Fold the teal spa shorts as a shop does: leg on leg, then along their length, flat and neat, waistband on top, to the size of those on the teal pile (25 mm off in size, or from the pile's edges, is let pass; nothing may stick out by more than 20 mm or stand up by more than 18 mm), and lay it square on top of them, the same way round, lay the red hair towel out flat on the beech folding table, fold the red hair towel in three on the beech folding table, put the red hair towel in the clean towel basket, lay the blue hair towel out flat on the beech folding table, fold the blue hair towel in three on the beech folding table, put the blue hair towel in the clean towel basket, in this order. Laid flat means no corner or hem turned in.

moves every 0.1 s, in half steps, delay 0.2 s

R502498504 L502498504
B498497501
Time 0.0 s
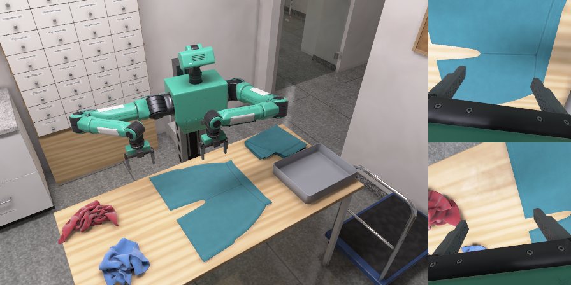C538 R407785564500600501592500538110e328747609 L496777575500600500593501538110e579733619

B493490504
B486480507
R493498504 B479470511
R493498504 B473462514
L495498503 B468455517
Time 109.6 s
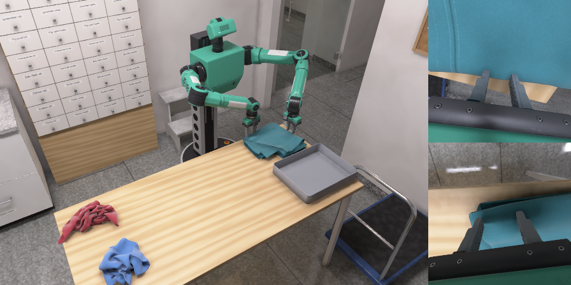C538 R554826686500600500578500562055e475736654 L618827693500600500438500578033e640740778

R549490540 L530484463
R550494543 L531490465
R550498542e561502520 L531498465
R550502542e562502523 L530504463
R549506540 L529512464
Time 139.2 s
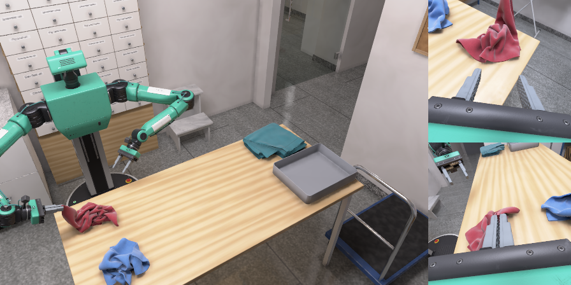C538 R328792504580534549552500415002e217765542 L371805578454550427416500554060e454765691

R518418525498500501500
R518414525496500502500e507458496 Le501498497
R519414526497498504500
R519414526
R519414526498500501500
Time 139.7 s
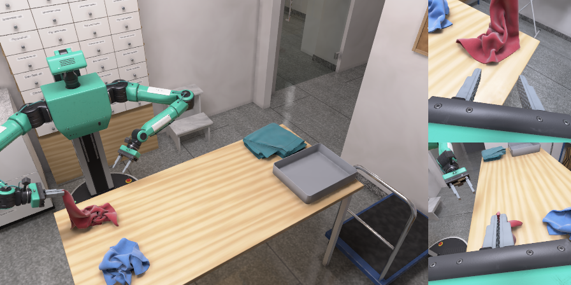C538 R332772510579537548552500415002e217756542 L371805578454550427416500554060e454765691

R519416526496500502500
R519414526
R520414528499500503500e520454499
R519416526499500503500
R517422523498500501500
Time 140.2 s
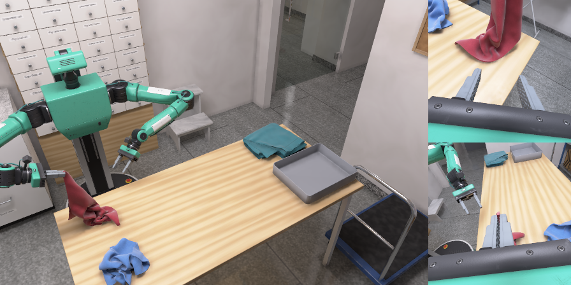C538 R338750516578540548553500415002e219747542 L371805578454550427416500554060e454765691

R513434520498500501500
R511446517498500501500
R508458514498500501500
R505478509
hold
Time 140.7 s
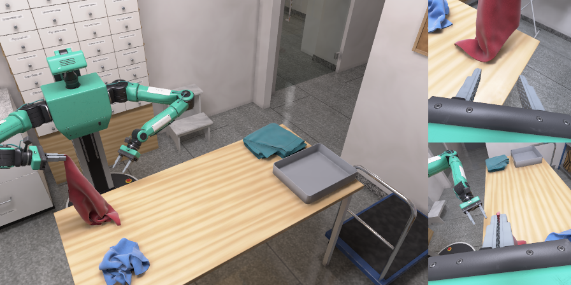C538 R342733521577542548553500415002e223737542 L371805578454550427416500554060e454764690

R498498501
hold
hold
hold
hold
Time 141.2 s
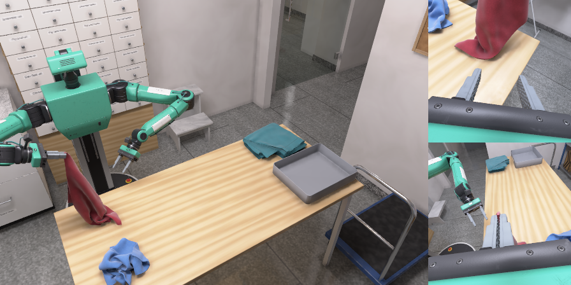C538 R342731521577542548552500415002e224736542 L371805578454550427416500554060e454764690

hold
hold
hold
hold
hold
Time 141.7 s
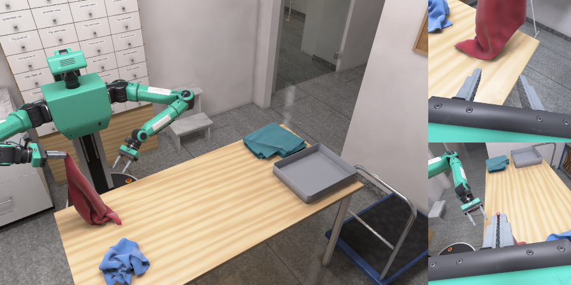C538 R342731521577542548552500415002e224736542 L371805578454550427416500554060e454764691

hold
hold
hold
hold
hold
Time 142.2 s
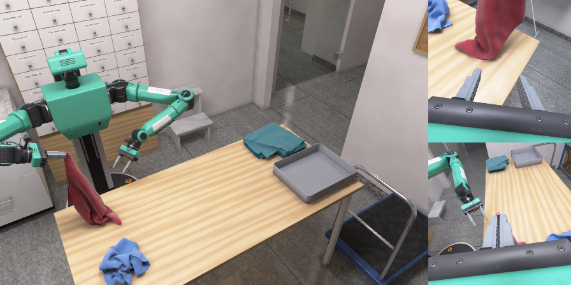C538 R342731521577542548552500415002e224736542 L371805578454550427416500554060e454764691

hold
hold
hold
hold
hold
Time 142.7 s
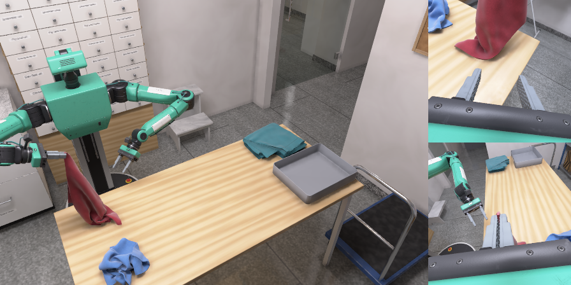C538 R342731521577542548552500415002e224736542 L371805578454550427416500554060e454764691

hold
hold
hold
hold
hold
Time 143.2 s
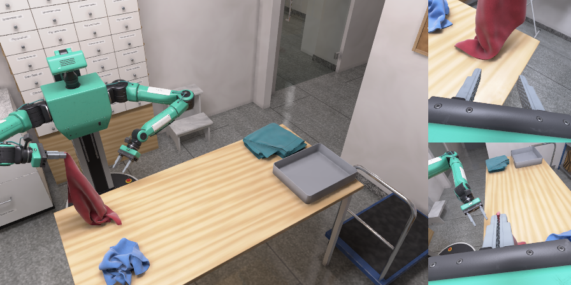C538 R342731521577542548552500415002e224736542 L371805578454550427416500554060e454764691

hold
hold
hold
hold
hold
hold
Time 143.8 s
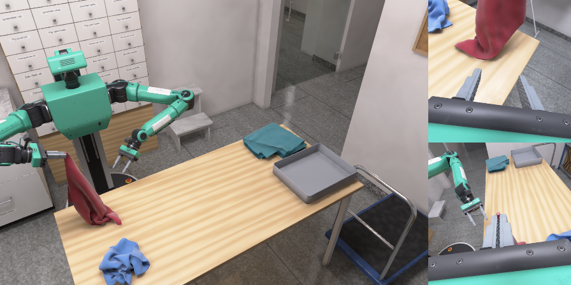C538 R342731521577542548552500415002e224736542 L371805578454550427416500554060e454764691

hold
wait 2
R499492503e504492498 L498494501e500496496
R499484503e504482498 L498484501e499486498
R497472504e504474498 L499472503e499472498
R497462504e506466499 L499464503e501462497
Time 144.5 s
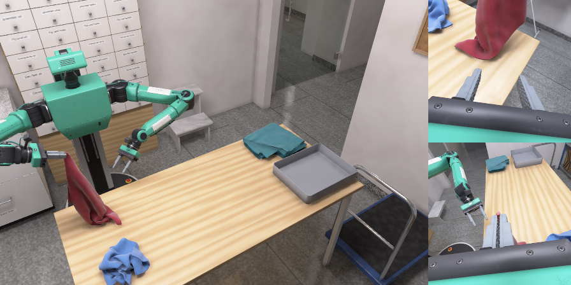C538 R342731521577542548552500415002e224735542 L371805578454550427416500554060e454764690

R499452503e509460500 L499454503e501458497
R499448503e511458499 L499450503e501456497
R499456503e508464498 L499456503e499460498
R499462503e505464497 L498462501e499462498
R499458503e505460497 L498458501e498458496
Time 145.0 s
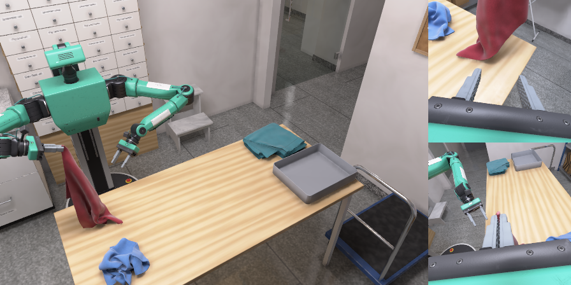C538 R342722521577542548552500415002e224726542 L371796578454550427416500554060e454755691

R499450503e506454499 L498450501e501452497
R499452503e506458499 L497454504e501456497
R499458503e506462499 L499460503e499460498
R499460503e505462497 L499460503e499460498
R499456503e505458497 L499454503e499456498
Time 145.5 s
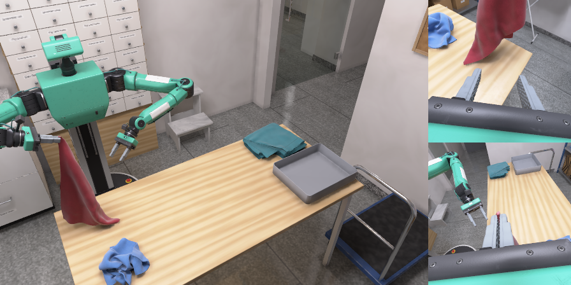C538 R342709521577542548552500415002e224715542 L371783578454550427416500554060e454744690

R497454504e506456499 L499454503e499452498
R497458504e506460499 L499458503e500458496
R499460503e506466499 L498462501e500464496
R499462503e507466496 L498464501e498466496
R499456503e505460497 L499458503e499458498
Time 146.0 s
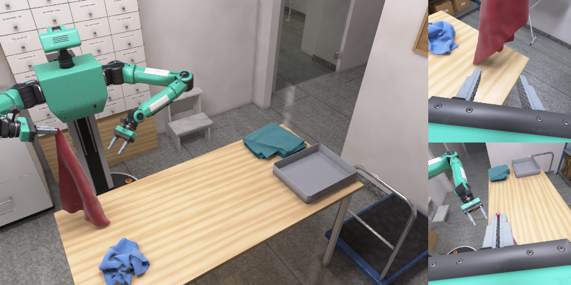C538 R342698521577542548552500415002e224704542 L371772578454550427416500554060e454732691

R499454503e506456499 L499454503e499454498
R499456503e506458499 L497456504e500456496
R500458504e506462499 L497460504e500460496
R499460503e505464497 L498462501e500462496
R499468503e504464498 L498468501e498464496
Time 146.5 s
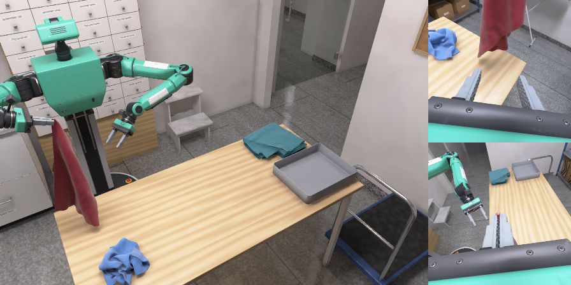C538 R342688521577542548552500415002e224693542 L371762578454550427416500554060e454722691

R497480504e504474498 L499478503e498474496
R497490504 Le498490496
hold
hold
hold
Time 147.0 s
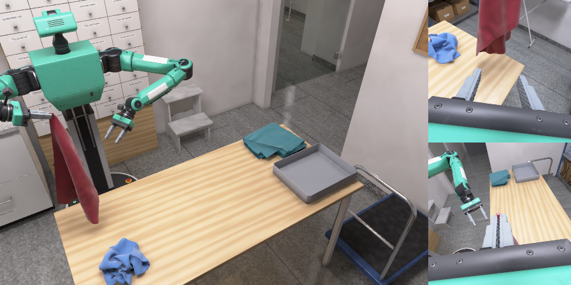C538 R342681521577542548552500415002e224685542 L371755578454550427416500554060e454715691

hold
hold
hold
hold
hold
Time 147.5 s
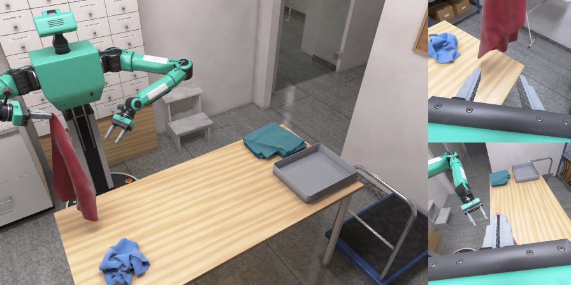C538 R342681521577542548552500415002e224685542 L371755578454550427416500554060e454715691

B500502500
B502507500
B504516500
B505526500
L507500505499500503500 B507536500
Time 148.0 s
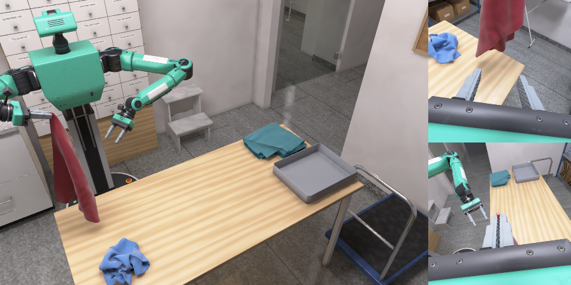C538 R342681521577542548552500415002e225685543 L371755578454550427416501554060e455715691

B509544500
B511551500
B512557500
B513562500
B513566500
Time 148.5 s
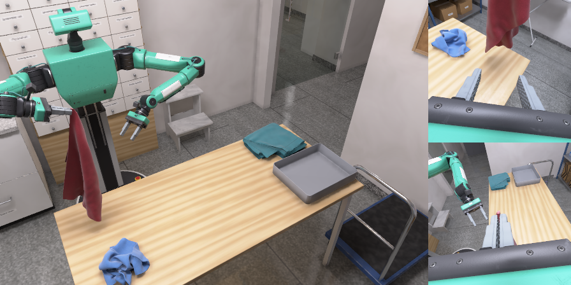C538 R362681529577542548553500415002e244685549 L391755585453550427416500554060e474715698

B514568501
B514569501
B514569501
B514568500
B514564500
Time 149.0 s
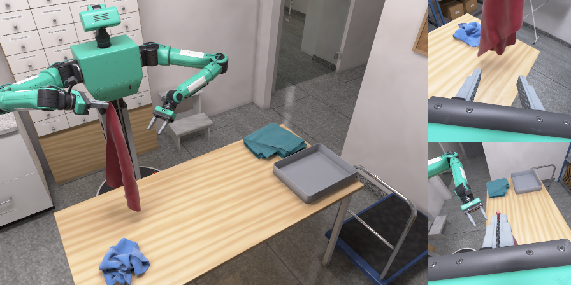C538 R396681541577542548553500415002e277685561 L424755598453550427416500554060e508715710

B513560500
B511554500
B509547500
B508539501
B507531501
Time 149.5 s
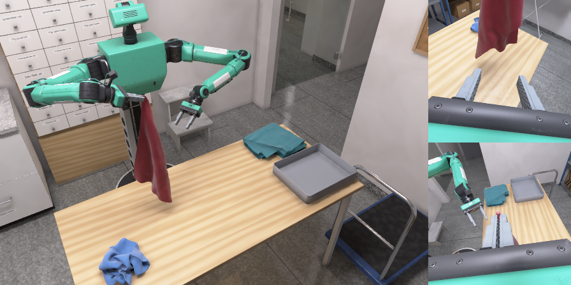C538 R428681552577542548553500415002e309685573 L457755609453550427416500554060e539715722

B505522500
B502512500
hold
hold
hold
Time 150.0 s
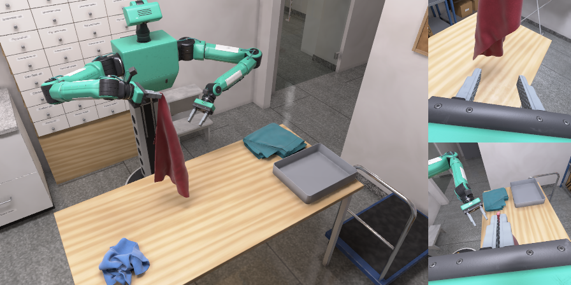C538 R443681558577542548553500415002e323685578 L471755615453550427416500554060e554715727

hold
hold
hold
hold
hold
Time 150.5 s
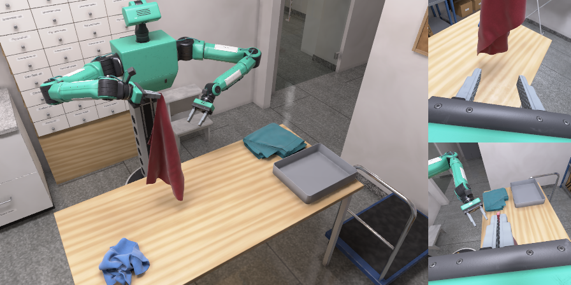C538 R442681557577542548553500415002e324685578 L470755614454550427415500553060e554715727

hold
hold
hold
hold
hold
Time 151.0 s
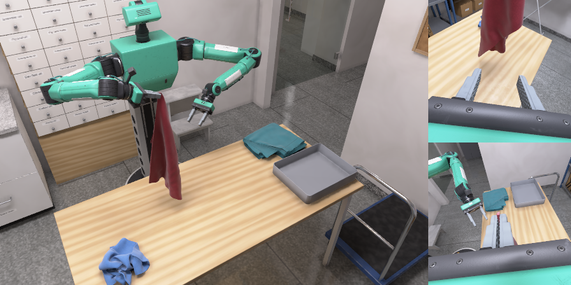C538 R442681557577542548553500415002e323685578 L470755614454550427415500553060e554715727

hold
hold
hold
hold
hold
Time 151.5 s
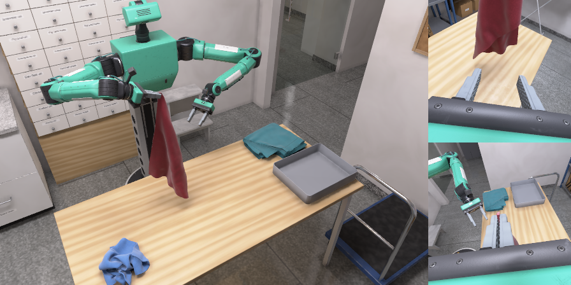C538 R442681557577542548553500415002e323685578 L470755614454550427415500553060e554715727

hold
hold
hold
hold
hold
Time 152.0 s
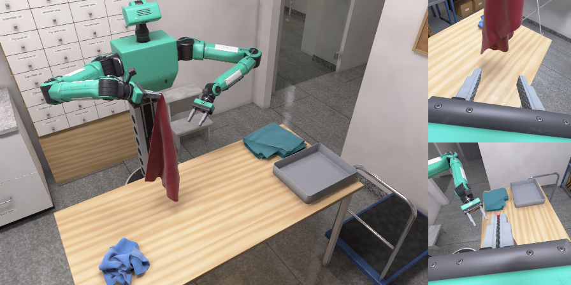C538 R442681557577542548553500415002e323685578 L470755614454550427415500553060e554715727

hold
hold
hold
hold
hold
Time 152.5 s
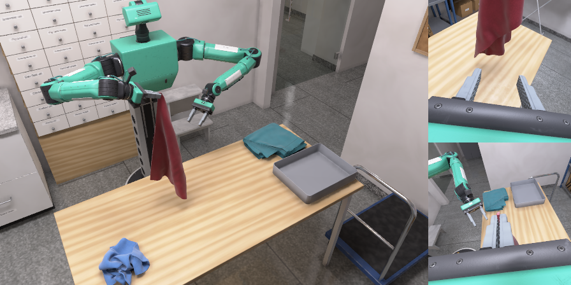C538 R442681557577542548553500415002e323685578 L470755614454550427415500553060e554715727

hold
hold
hold
hold
hold
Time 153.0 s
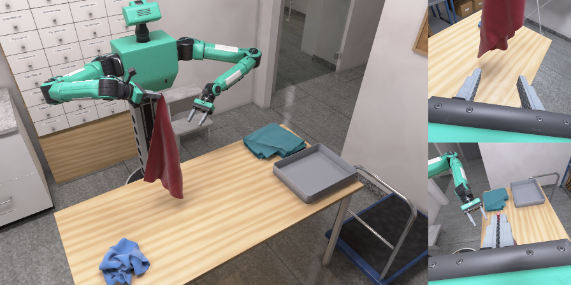C538 R442681557577542548553500415002e323685578 L470755614454550427415500553060e554715727

hold
hold
hold
hold
hold
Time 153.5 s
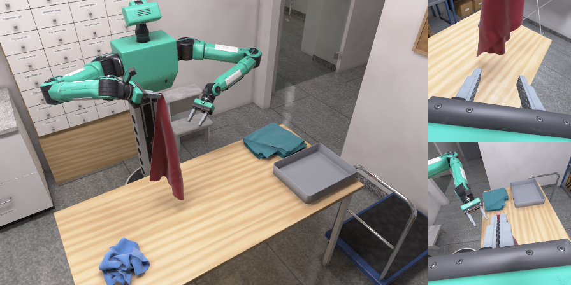C538 R442681557577542548553500415002e323685578 L470755614454550427415500553060e554715727

hold
hold
hold
hold
hold
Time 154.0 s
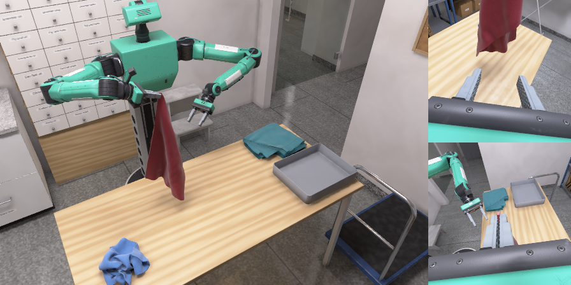C538 R442681557577542548553500415002e323685578 L470755614454550427415500553060e554715727

hold
hold
hold
hold
hold
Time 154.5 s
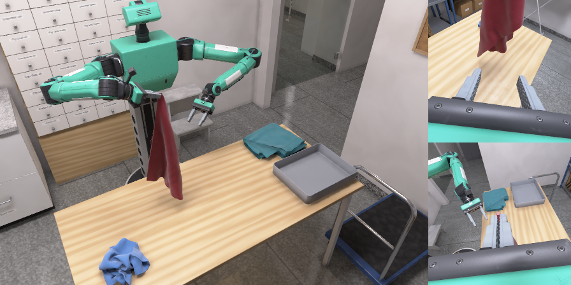C538 R442681557577542548553500415002e323685578 L470755614454550427415500553060e554715727

hold
hold
hold
hold
hold
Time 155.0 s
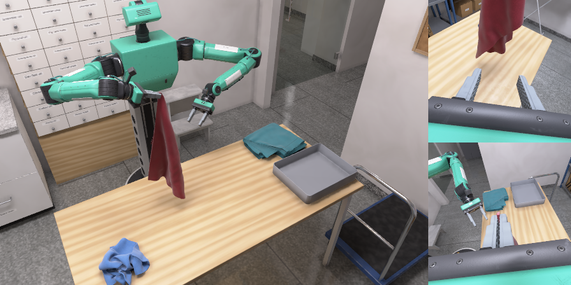C538 R442681557577542548553500415002e323685578 L470755614454550427415500553060e554715727

hold
hold
hold
hold
hold
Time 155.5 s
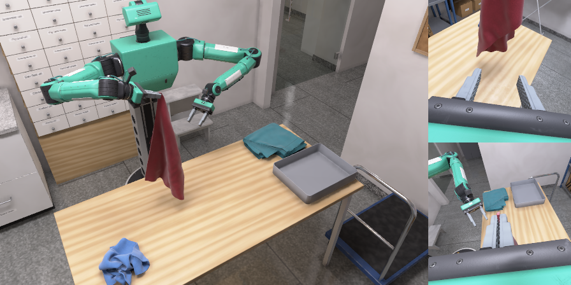C538 R442681557577542548553500415002e323685578 L470755614454550427415500553060e554715727

hold
hold
hold
hold
hold
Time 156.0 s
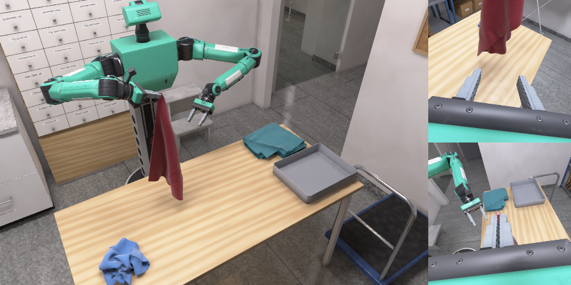C538 R442681557577542548553500415002e323685578 L470755614454550427415500553060e554715727

hold
hold
hold
hold
hold
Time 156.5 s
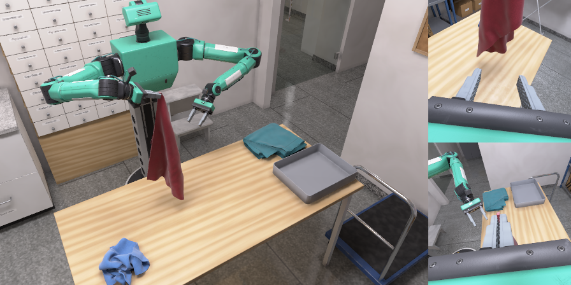C538 R442681557577542548553500415002e323685578 L470755614454550427415500553060e554715727

hold
hold
hold
hold
hold
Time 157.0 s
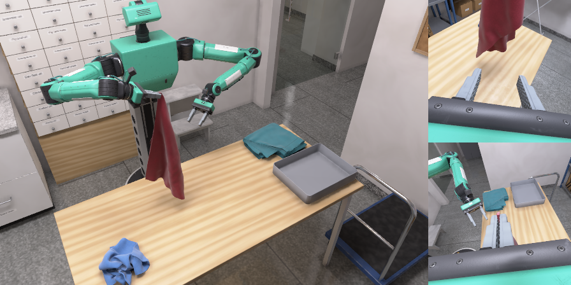C538 R442681557577542548553500415002e323685578 L470755614454550427415500553060e554715727

hold
hold
hold
hold
hold
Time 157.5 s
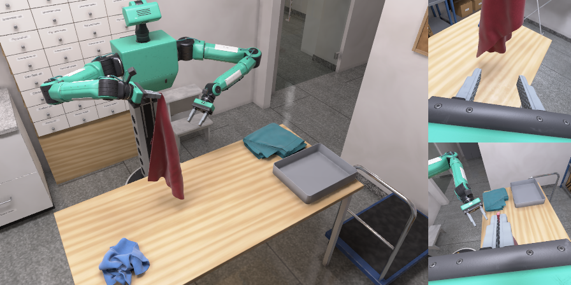C538 R442681557577542548553500415002e323685578 L470755614454550427415500553060e554715727

hold
hold
hold
hold
hold
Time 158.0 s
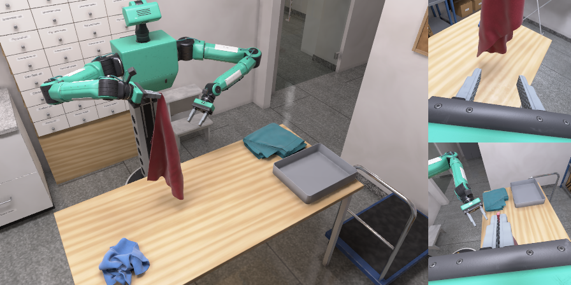C538 R442681557577542548553500415002e323685578 L470755614454550427415500553060e554715727

hold
hold
R501498502500504500500 L499498503498498501500
R502498499500508500500 L498498501496496502500
R502498499499512498500 L498496501494496501500
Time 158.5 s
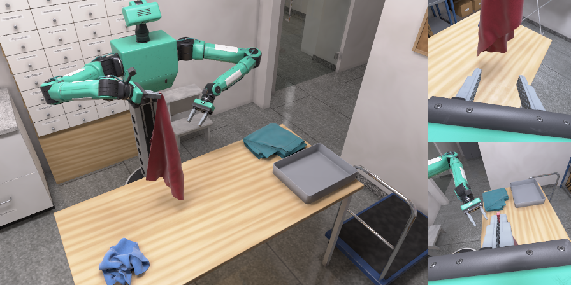C538 R442681557577542548552500415002e323685578 L470755614454550427415500553060e554715727

R504498498499514498500 L498496501494496501500
R504498498500516500500 L498496501494494501500
R505498497500518500500 L497496499493494504500
R506496494499520498500 L497496499493494504500
R506496494497520499500 L500496500492492502500
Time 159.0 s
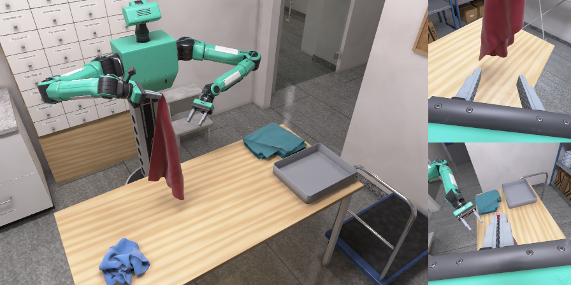C538 R443681556582542538542501409002e320685579 L470754614456545422413501549060e553720729

R506498494498522501500 L500496500490492503500
R506498494500526500500 L499496498488490504500
R508496494500528500500 L497494499488490504500
R508498494500528500500 L497494499488490504500
R508498494500530500500 L499494498486490503500e482560512
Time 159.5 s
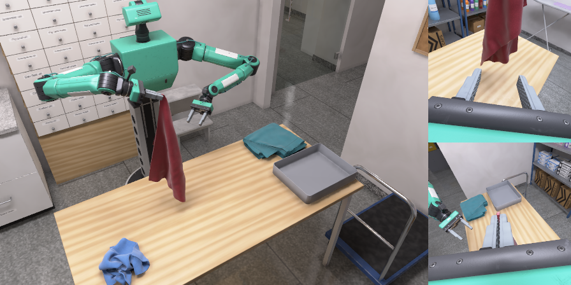C538 R445681554588542520522500403002e316683581 L470754613461537416410502543060e551729731

R507498492500534500500 L499494498486488503500
R509496491500534500500e492456515 L497494499487488505500e469580514
R510496493500534500500 L497492499487488505500e458592518
R508498494500534500500 L495494498485490506500e442608520
R508498494498532501500 L499494498484488504500e428618523
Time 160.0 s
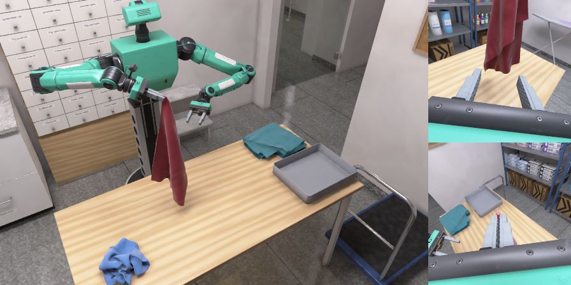C538 R448681551590542494494500400002e312676585 L470753612468526409406503533060e546745735

R506498494500532500500 L499494498486488503500e417618522
R506498494500530500500 L500494500488488504500e408606520
R504498495500528500500e520446521 L500494500488490504500e408594515
R504498495500526500500e519468510 L500496500488490504500e409582512
R504498495500524500500e519486501 L499496498490490503500e413570508
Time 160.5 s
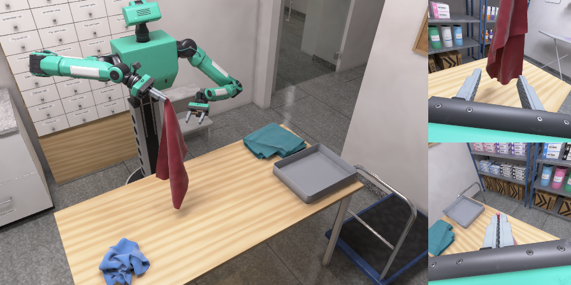C538 R450681548585542469466500406002e313659591 L470751611477514404403502523060e527774741

R503498496500522500500e518496495 L499496498490492503500e419558505
R503498496500522500500 L497496499490492503500e426548506
R504498498500520500500 L498496501492494502500e431540503
R503496501499516498500 L499494503493494504500
R503496501499514498500 L499496503495494503500e448526501
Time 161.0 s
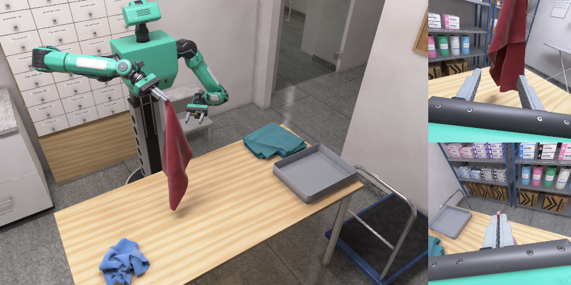C538 R451681547577542452448500415002e317654592 L470751611484505401401501516060e506791743

R502496499500514500500 L501496502494494501500e454522500
R501498502500512500500 Le463516499
L501498502498498501500
hold
R499498503
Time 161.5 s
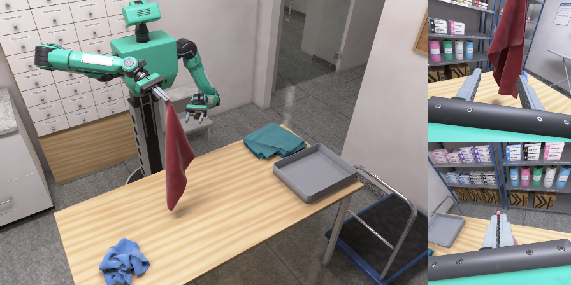C538 R451681546571542444438500422002e320652593 L471750611489500401401500511060e492798744

hold
hold
hold
hold
hold
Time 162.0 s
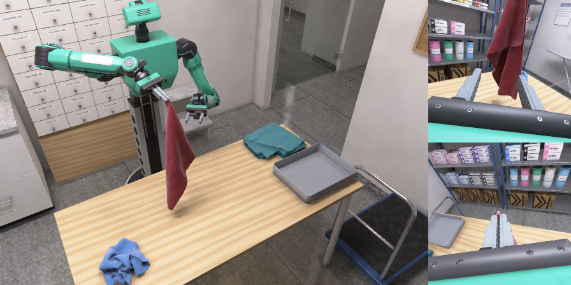C538 R451681546571542444438500422002e321652593 L471750610489500401401500511060e491798744

hold
hold
hold
hold
hold
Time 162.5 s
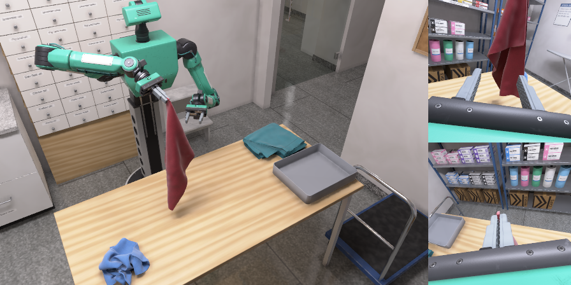C538 R451681546571542444438500421002e321652593 L471750610489500401401500511060e491798744

hold
hold
hold
hold
hold
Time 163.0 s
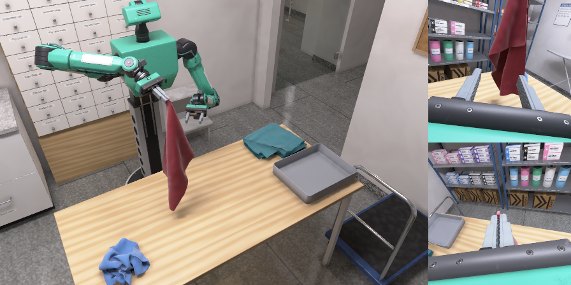C538 R451681546571542444438500421002e320652593 L471750610489500401401500511060e491798744

hold
hold
hold
hold
hold
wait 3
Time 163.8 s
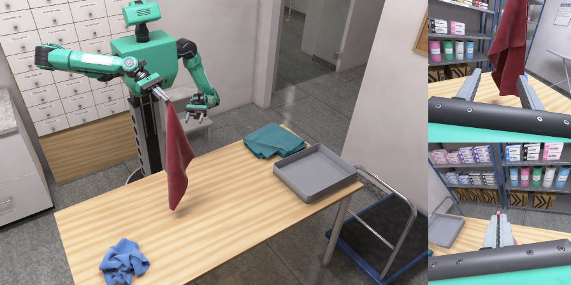C538 R451681546571542444438500421002e320652593 L471750610489500401401500511060e491798744

hold
hold
hold
hold
hold
